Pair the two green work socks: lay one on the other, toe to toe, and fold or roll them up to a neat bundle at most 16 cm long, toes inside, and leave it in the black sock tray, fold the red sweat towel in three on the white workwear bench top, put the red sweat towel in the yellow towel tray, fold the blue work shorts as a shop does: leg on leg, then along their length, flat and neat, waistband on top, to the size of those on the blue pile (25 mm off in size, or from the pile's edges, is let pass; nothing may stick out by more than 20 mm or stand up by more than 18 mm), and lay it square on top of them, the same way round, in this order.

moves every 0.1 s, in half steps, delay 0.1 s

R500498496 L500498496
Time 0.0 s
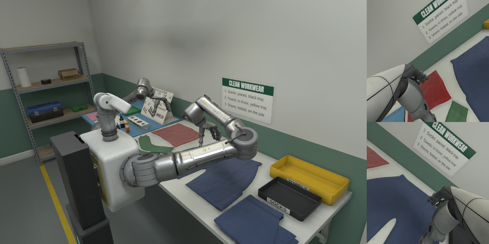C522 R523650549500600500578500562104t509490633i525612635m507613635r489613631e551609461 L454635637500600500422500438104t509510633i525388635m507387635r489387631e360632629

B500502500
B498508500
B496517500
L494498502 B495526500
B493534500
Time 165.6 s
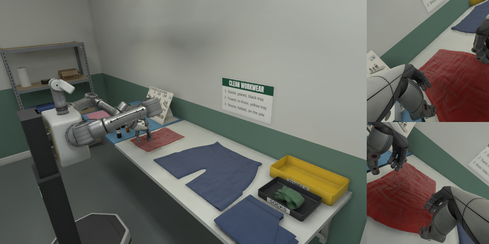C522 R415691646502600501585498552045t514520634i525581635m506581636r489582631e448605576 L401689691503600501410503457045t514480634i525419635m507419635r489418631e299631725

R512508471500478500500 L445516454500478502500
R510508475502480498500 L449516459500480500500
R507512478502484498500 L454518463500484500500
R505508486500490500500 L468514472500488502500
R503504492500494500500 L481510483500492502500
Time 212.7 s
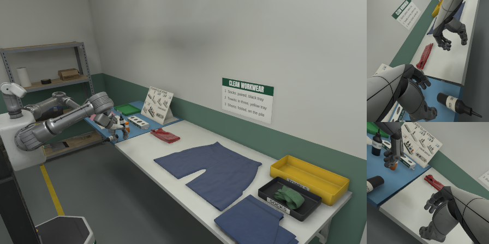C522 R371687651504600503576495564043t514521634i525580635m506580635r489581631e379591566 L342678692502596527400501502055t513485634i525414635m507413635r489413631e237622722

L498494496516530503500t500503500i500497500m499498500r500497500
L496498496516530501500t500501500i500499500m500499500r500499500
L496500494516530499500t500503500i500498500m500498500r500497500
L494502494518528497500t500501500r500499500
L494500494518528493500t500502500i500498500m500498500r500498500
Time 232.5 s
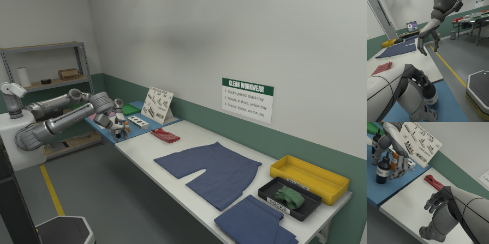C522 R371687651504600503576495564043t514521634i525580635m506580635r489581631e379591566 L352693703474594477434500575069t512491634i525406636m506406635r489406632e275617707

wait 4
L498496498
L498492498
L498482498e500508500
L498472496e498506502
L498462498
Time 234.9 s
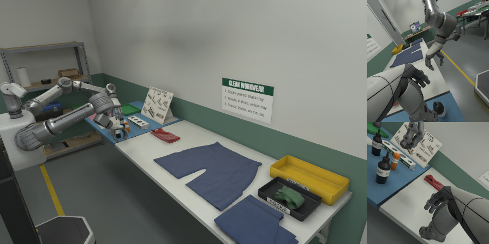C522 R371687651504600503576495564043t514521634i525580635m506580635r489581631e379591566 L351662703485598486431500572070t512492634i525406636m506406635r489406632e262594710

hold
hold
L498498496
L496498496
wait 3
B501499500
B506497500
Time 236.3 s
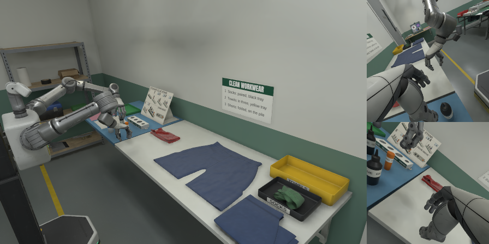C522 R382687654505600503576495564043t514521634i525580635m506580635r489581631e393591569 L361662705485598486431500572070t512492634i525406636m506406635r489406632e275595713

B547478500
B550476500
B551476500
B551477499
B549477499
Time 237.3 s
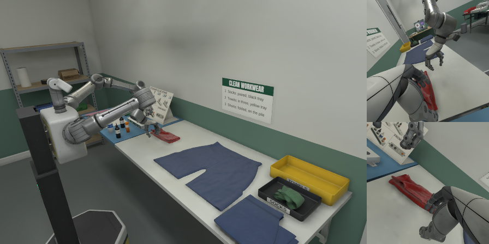C522 R432687665504600503576495564043t514521634i525580635m506580635r489581631e441591579 L412662716485598486431500572070t512492634i525406636m506406635r489406632e323594724

B511495500
hold
hold
hold
hold
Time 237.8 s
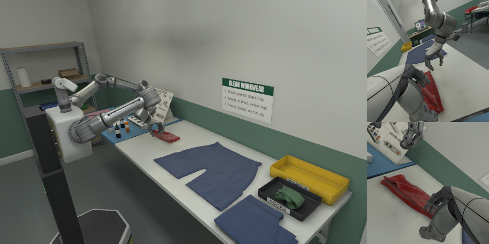C522 R436687665505600503576494564043t514521634i525580635m506580635r489581631e444591580 L415662717485598486431500572070t512492634i525406636m506406635r489406632e326594725

hold
hold
hold
hold
hold
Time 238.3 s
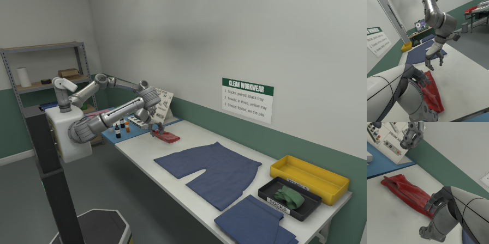C522 R436687665504600503576495564043t514521634i525580635m506580635r489581631e444591580 L416662717485598486431500572070t512492634i525406636m506406635r489406632e327594725

hold
hold
L502500496500500498500
L511500491498498494500
L525502484497494490500
L538504476497490484500
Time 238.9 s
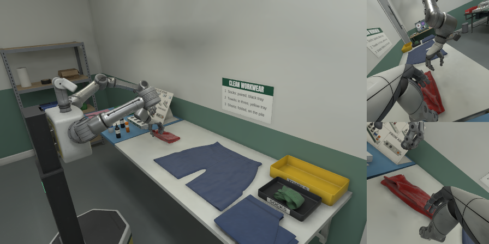C522 R436687665504600503576495564043t514521634i525580635m506580635r489581631e444591580 L417662716488598485430503572070t512492634i525406636m506406635r489406632e327596725

L552506471495486478500
L562504468494482474500e506526504
L570502465490476471500e508528505
L576496465490470469500e504532506
L578494469490466467500e503540508
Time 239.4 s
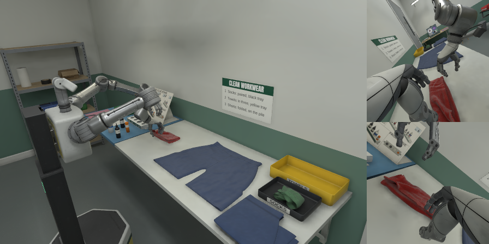C522 R436687665504600503576495564043t514521634i525580635m506580635r489581631e444591580 L434664708510597479422521559070t512492634i525406636m506405635r489406632e327601726

L576492475488460467500e503540508
L569492482488454471500
L561492492487450477500
L550496501487446483500
L534504508489444489500
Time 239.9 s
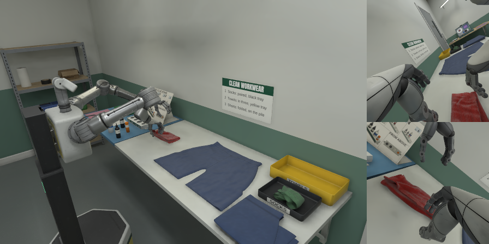C522 R436687665504600503576495564043t514521634i525580635m506580635r489581631e444591580 L453662704540589479414544524070t512492634i525406636m506405635r489405632e327610728

L517512513490442495500e497552508
L499522516490444503500e495554508
L481534519491446513500e496550506
L467538518495450518500e494546506
L453542513497452522500e496544506
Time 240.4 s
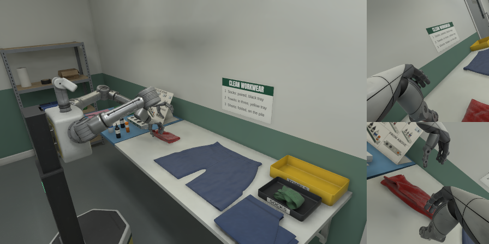C522 R436687665504600503576495564043t514521634i525580635m506580635r489581631e444591580 L455668709544589492412542477070t512492634i525406636m506405635r489405632e325621730

L441542508496458526500e496540504
L434540504498464530500e494536502
L432538500500470530500e500532500
L432532498500474530500e498526500
L436526496500478528500e496526500
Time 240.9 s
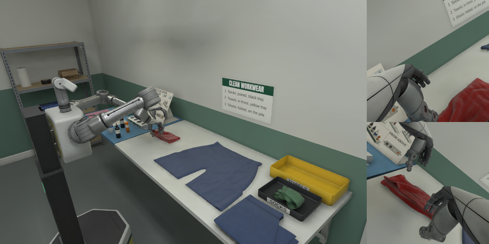C522 R436687665504600503576495564043t514521634i525580635m506580635r489581631e444591580 L439678712524597502417521448070t512492634i525406636m506405635r489405632e322630731

L442520494502484524500e502518498
L452514493503488520500e502514498
L464510496501492516500e502512498
L478506497501494510500e502512498
L490500497
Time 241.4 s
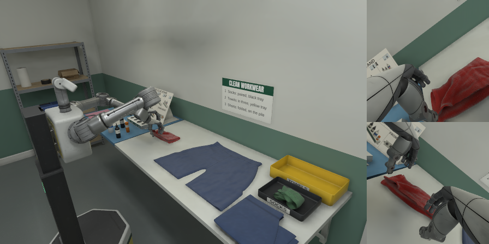C522 R436687665504600503576495564043t514521634i525580635m506580635r489581631e444591580 L426683711507600504422507438070t512492634i525406636m506405635r489405632e321634731

hold
hold
hold
R504500500m500501500r500501500 L498502498
R512504503t500498500i500501500m500502500r500502500 L498506498i500501500m500501500r500501500
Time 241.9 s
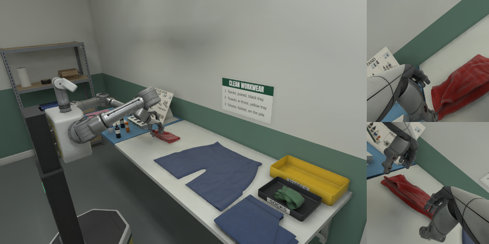C522 R436687666504600503576495564043t514521634i525580635m506580635r489581631e444591580 L425683711506600505422507438070t512492634i525406636m506405635r489405632e321634731

R526508506t500497500i500503500m500503500r500503500 L500512498500502500500t500496500i499502500
R536512508502500498500t500499500i500502500m500501500r500501500 L500516500t500499500i500501500
R544514509t499496500i500504500m500504500r500504500 L500522500t500498500i500501500m500501500
R543514511t500499500i500501500m500501500r500501500 L498522500t500494500i500504500m500503500r500501500
R543514511502502498500t499496500i500504500m500504500r500504500 L498522498502502498500t500500499i499500500m500501500
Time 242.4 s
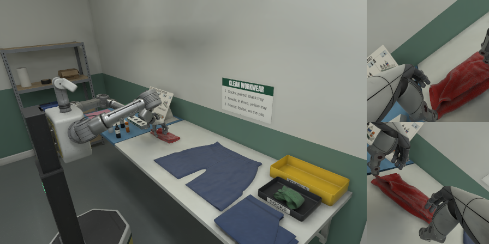C522 R445690668505600504576494564051t513517634i525584635m506585635r489585631e446595579 L426688711505600504422507438065t512489634i525408636m506407635r489406632e321637731

R543514511t500499500i500501500m500501500r500501500 L500522498t500495500i500503500m500502500r500502500
R543514511504500498500t499496500i500504500m500504500r500504500 L500522498t500502500i500499500
R539512511504500498500t500499500i500501500m500501500r500501500 L500520500t500502500i501500500
R530510508t499496500i500504500m500504500r500504500 L498514500500502498500i500499500
R518504505t499496500i500504500m500504500r500504500 L498508498
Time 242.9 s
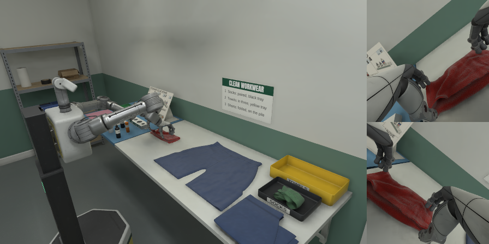C522 R456694671506600505577492564058t513514634i525588635m507588635r489588631e447599579 L426694711507600505421508439064t512489634i525409636m506409635r489408632e320641731

R508500503m500503500 L498502498
hold
hold
hold
R498504498 L498504498
R498510498 L500510498
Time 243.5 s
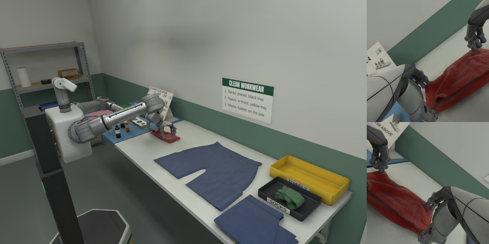C522 R457695672506600506577492564064t512511634i525591635m507591635r489592631e447600579 L426695711507600505421509440065t512490634i525409636m506409635r489408632e320641731

R498518500 L500520498
R498522502500500498500 L500524498e508512495
R498526502 L500526496500498500500e508512495
R498526500 L500524496
R500522498 L498520498
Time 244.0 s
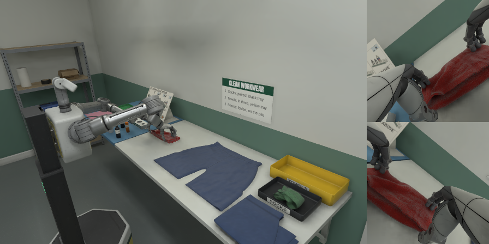C522 R457701673507600506577491563064t512511634i525591635m507591635r489592631e448604582 L426701711507600505421508439065t512490634i525409636m506409635r489408632e321645730

R500514498 L498514498
R498506500 L500508498
hold
R498500498
L498498498m500499500
Ri499500500 L498500498
R498504498 L498504498i500501500
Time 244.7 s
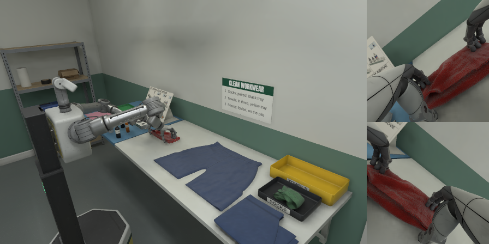C522 R457703673507600506577491563064t512511634i525591635m507591635r489592631e448606582 L426703711507600505421509439065t512490634i525408636m506409635r489408632e321646730

R498508498m500501500 L500508498
Lm501500501
L498504498
R500504498i500499500 L498504498
R500506500 L500506500
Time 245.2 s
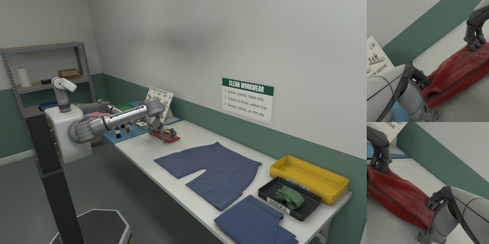C522 R457704673508600506577490563065t512511634i524591635m506591635r489592631e448606582 L426704711507600505421509439065t512490634i525408636m507409635r489408632e321647729

hold
L500506498
L498508498
Rt500501500
Lm500499500
hold
Li500501499
hold
Rt500502500i500498501m500499501r500498500 Lt500498500i500502500m500501500r500502500
Ri500498500r500496500 L500506500t500497500r500504500
R502506500t500507500i500496500m500498500r500494500 L502506500t500492500i500505501m500502500r500506500
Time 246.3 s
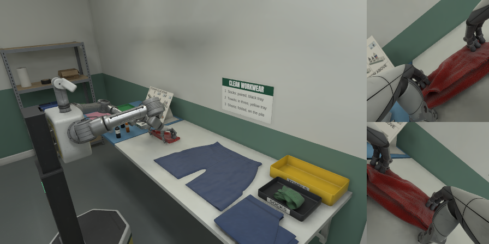C522 R457704673508600506577490564064t512510634i525591636m506591635r489591631e448607583 L426704711508600506421509439065t512489634i525408635m507409635r489409632e321647729

Rt501513499i500493499m500497499r500495500 L502506502t501487499i500508500m500503500
R502504500t501513499i500493500m500496500r500496500 Lt501488499i500508500m500504500r500503500
R502504500500500500500t501515498i500490499m500494500r500496500 L500506502t501486498i500511499m500506500r500503500
Rt500513498i499488499m500492500r500494500 L500506500500500502500t500488498i499512499m500507500r500505500
R500506498t500511498i499488499m500492500r500494500 L500508500t500489498i499512499m500507500r500505500
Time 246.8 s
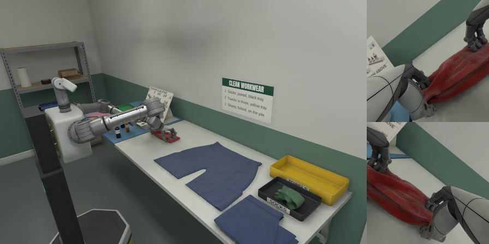C522 R458704673508599506577490564042t515526633i525583635m506585635r489584631e448607583 L427704711508600506421510439042t515473633i525416635m507414634r489416632e321647729

R500506498500500500500t500509498i500490499m500493500r500493500 L500508500500500500500t500492499i499511499m500506500r500506500
R502506500t499506499i500492499m500494500r500494500 L500508502t499494499i500510499m500506500r500506500
R502506500500500500500t499505499i500492499m500494500r500494500 L500508502502500500500t499494499i500509499m500506500r500506500
R500508500500502500500t499504500 Lt499495499i500509499m500505500r500505500
R500508498500502498500t499505499i500493499m500495500r500496500 L498508500500500500500t499496499m500504500r500504500
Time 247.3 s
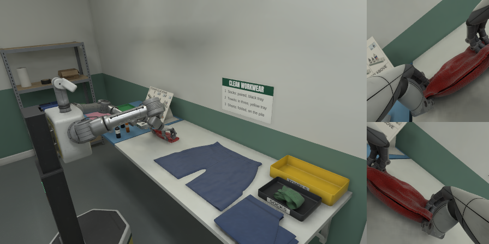C522 R459704674509599507576488563022t516536631i524573634m506576634r489574631e448607583 L428704712509599507421512439021t517462631i525426634m506424634r489425632e321648729

R500506498500500498500t499505499m500496500r500496500 L500508500500500500500t499496499i499508499m500504500r500503500
Rt499506499i499493499m500495500r500496500 L500508502500500500500t499495499r500503500
R500508498502500500500t500507499i499493499r500497500 L500508500502500500500t499495499i499507498m500504500r500503500
R502508498502500498500t500507499i499493499m500496500r500497500 L498508500502500498500t499494499i500507498
R502508498502500498500t500508498i500492499m500495500r500497500 L500508502t499494498m500503500r500502500
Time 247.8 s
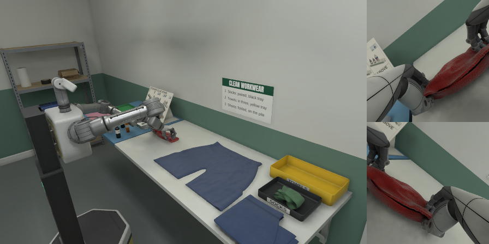C522 R459704674511599509576486563016t517539632i524569634m506572634r489569631e448608583 L429704712511599509422514440016t517460631i524430634m506428634r489430632e321649729

Rt500508497i500492498r500497500 L500508502500500498500t499494499i500507499m500503500
R502508500502500498500t500508497m500495499r500497500 L500508502502500498500t500494499i499507499m500503500r500502500
R502508500502500498500t500509498i499492498m500495499r500497500 L500508502502500498500t500493499i499507499m500503500
R502508500502500498500t500509498 L502508502502500498500t500492498i499508498m500504500r500502500
R502508498502500498500t500509497 L502508502502500498500t500491497r500502500
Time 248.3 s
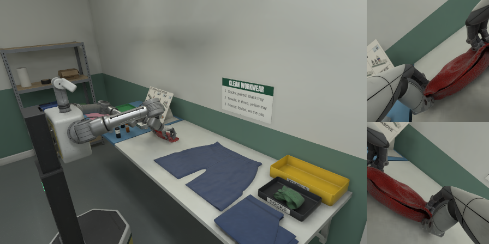C522 R460704675514598511576482563012t517539632i525567635m506569634r489566632e448608583 L429704713514598510422517440014t517460632i524432635m506430634r489433632e321650729

R502508500t500510497i499492498m500496499r500498500 L502508504502500498500t500491497i499508498m500504499r500502500
R502506500t500510497 Lt500491497
R504506500500502500500t500510497m500496499 L502508504t500491497
Rt500510497m500496499 L502508504t500491497
R504508500500500500500t500510497r500499500 L502508504t500491497
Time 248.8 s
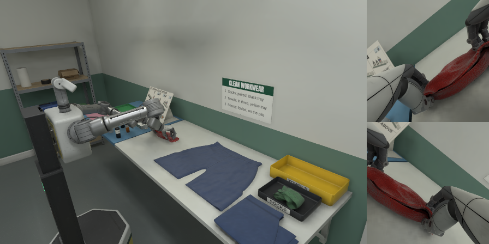C522 R460704675515598512576480562011t517539632i524566635m506567634r489564632e448609583 L430704713515598512422519440012t517460632i524432635m506431634r489435632e321651728

Rt500510497r500499500 L502508504t500491498
R502506500t500511497 Lt500491498
R502508500t500511497 L500506502t500491497i500508498r500501500
Rt500511496i499492497m500496499r500499500 L500508502t500490497m500504500
Rt500511496 Lt500490497i499509498
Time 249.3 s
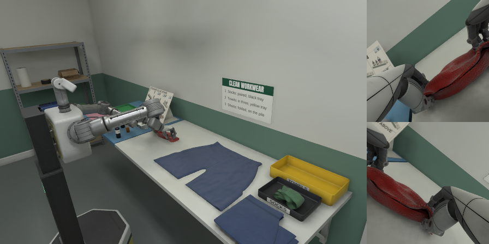C522 R461704676515598513576480562011t517540632i524566635m506567634r489563632e448609584 L430704713515598512422519440012t517460632i525432635m506431634r489435632e321651728

Rt500511496 Lt500490497r500501500
Rt500511497 Lt500489497m500504499r500502500
Rt500511497 Lt500489496i499509497
Rt500511497 Lt501488496m500505499
Rt500511496 Lt501488496
R502506498t500511496 Lt501489496
R502502498t500511496 L498504502t501489496
R502496498t500511496 L498496502t501488496
R502486496t500511496 L498486502t501488496
R502474496t500511496 L498472504t501489496
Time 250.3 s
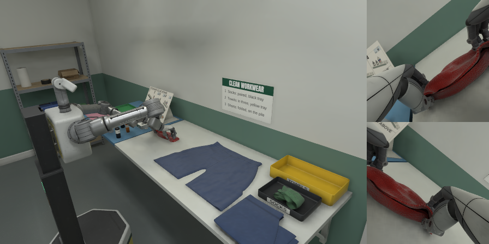C522 R461703676515598512576481562011t517540632i524566635m506567634r489563632e448608583 L430703714515598511422519440011t517460632i524433635m506432635r489437632e321650729

R500460494t500511497 L498460502t501489496
R500454496t500511497 L498452500t500489496
R500452496t500511497 L498450500t500489496
R502454496t500511497i499491498m500495499 L498452502500500502500t500489496e506466504
R502454498t500511496r500498500 L500452502t500489496e506466504
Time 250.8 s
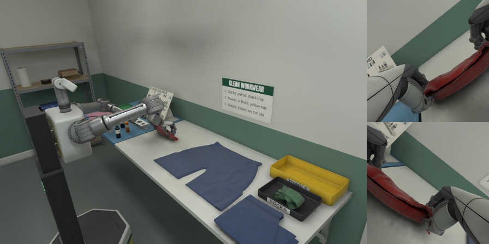C522 R462692675515598512576481562011t517540633i524566635m506567635r489563632e447601580 L430692714515598511422518440011t517460632i524433635m506432635r489437632e321643730

R502456498t500511496i499490497 L500452504t500489496e508470503
R502454500t501512496i499490497m500494498r500497499 L500454504t500489496e506472502
R504452500t501512496 L502452504t500489496
R504454500t501512496 L502454502t500489496i499509497
R504454500t501513496i499490497 L502454502t500489496
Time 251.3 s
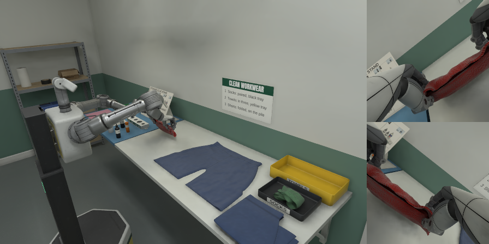C522 R463681676515598512576481562010t517540633i525566636m507566635r489561631e446594577 L431681715514598511422518440011t517460632i524433635m506432635r489437632e321635731

R504454500t501513496 L502452504t500489496
R504452500t501513495 L502454504t500489496
R504458500t501513495m500494498r500498500 L502458502t500489496
R504464500498500500500t501513495i498489496 L502466502t500489496
R504474500t501513495 L502474502t500489496
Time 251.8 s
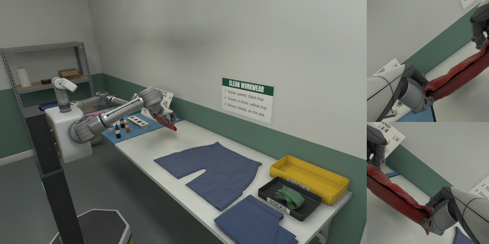C522 R464670676515598512576481562010t517540633i525565636m507566635r489561632e445589575 L432670716514598511422518440011t517460632i524433635m506432635r489437632e322630731

R504484498t501513496 L502482502t500489496
Rt501514496 L500492500t500489496
Rt501514496 Lt500489496
R500498498t501514496 Lt500489497
Rt501514495 Lt500489497
Rt501514495m499494498 Lt500489496r500501499
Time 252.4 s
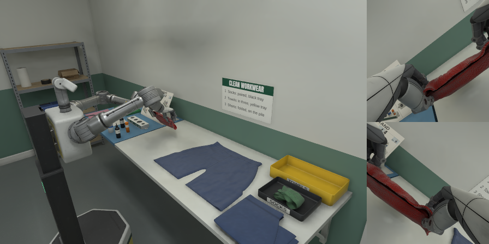C522 R464668677515598511576481563009t517540633i525565635m507566635r489561632e445588575 L432668717514598511422518440011t517460632i524433635m506432635r489437632e322629731

R500500496t501514495 Lt501489496i499510497m500505498
Rt501514495 Lt501489496
Rt501514495 Lt501489496
Rt501514495r500498499 Lt501489496
Rt501514495 Lt501489496
Rt501514495 Lt501489496
Rt501514495 Lt501489496
Rt501514495 Lt501489496 B500499500
Rt501514495 Lt501489496 B500496500
Rt501514495 Lt501489496 B501491500
Rt501514495 Lt501489496 B501486500
